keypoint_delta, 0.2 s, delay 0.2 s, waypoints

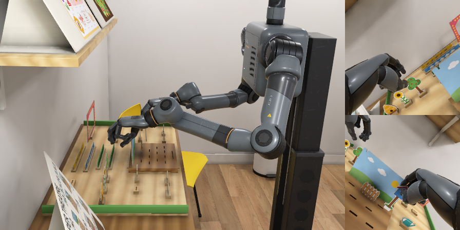R -86 563 1599, -45 89 -8, -88 -46 -15, 0, tips 21 56 115, 25 67 124, 6 64 128, -12 33 67. L -170 542 1313, -41 91 2, 91 41 -3, 19, tips 17 -36 123, 26 -72 124, 6 -71 125, -12 -33 68. Base. Camera 704, 1 31 95, 100 -3 0

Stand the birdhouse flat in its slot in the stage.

R500506484502502498502502498t503518487i499488497m500491497r500500500 L477514497486496499488491499t500500500i500500500m500500500r500500500 B500500501
